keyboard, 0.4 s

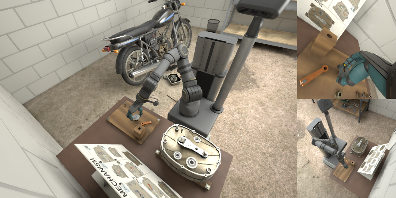R -109 654 472, -2 100 -1, -88 -2 -47, 38, tips 13 13 104, 18 65 105, 3 62 105. Base. Camera 695, -4 73 68, 100 6 0

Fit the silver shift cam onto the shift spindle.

> d60 r65 s50 x15
